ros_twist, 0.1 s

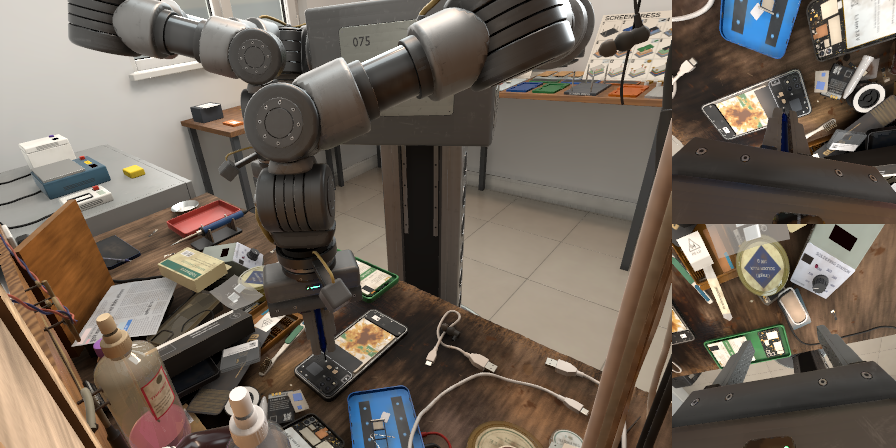R 370 -140 92, 0 0 -100, -41 -91 0, 88. L 571 7 44, 0 0 -100, 53 -84 0, 8. Base. Camera 912 215 425, -80 -39 -47, -38 92 -11

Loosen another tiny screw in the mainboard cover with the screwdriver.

right_twist: {linear: {x: 0.000, y: 0.000, z: 0.000}, angular: {x: 0.00, y: 0.00, z: 0.00}}
right_gripper: {position: 0.088}
left_twist: {linear: {x: -0.004, y: 0.010, z: 0.000}, angular: {x: 0.01, y: -0.01, z: 2.11}}
left_gripper: {position: 0.000}
cmd_vel: {linear: {x: 0.000, y: 0.000}, angular: {z: 0.00}}
